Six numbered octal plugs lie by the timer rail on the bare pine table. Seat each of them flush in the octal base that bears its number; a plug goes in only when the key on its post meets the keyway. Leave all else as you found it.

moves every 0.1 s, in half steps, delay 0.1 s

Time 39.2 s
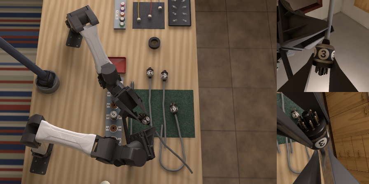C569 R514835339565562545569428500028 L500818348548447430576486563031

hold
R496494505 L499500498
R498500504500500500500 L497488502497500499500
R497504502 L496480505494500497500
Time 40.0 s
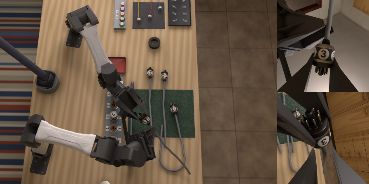C569 R512835338564562545570428499028 L501819349551449431577493563031

R457454469509498504500 L538498577468494549500
R452458509516494512500 L543500595462490554500
R456468564523490519500 L542504601458488555500
R456480595525488527517 L535504605454486552500
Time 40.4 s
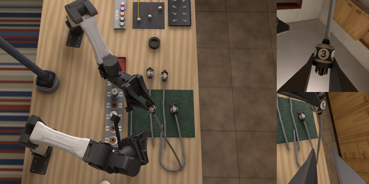C569 R504828339558562553575434495028 L509822365572459445568534565031

R446486610522486534500 L529506606449484548500
R434492605514488536500 L524506609449480543500
R422496601506488538500 L517508610447478540500
R412506592496488537500 L491508593450480533500
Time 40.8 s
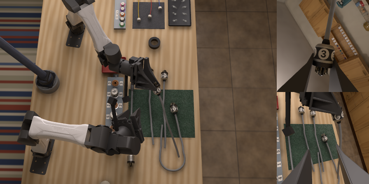C569 R492827360537567564589455496045 L515827385590472466543571555031

R406522582483488535500 L453510562457486525500
R412530563478490529500 L422510529463496519500
R424528544476492523500 L400510503462508518500
R446520527483496514500 L396502484454520517500
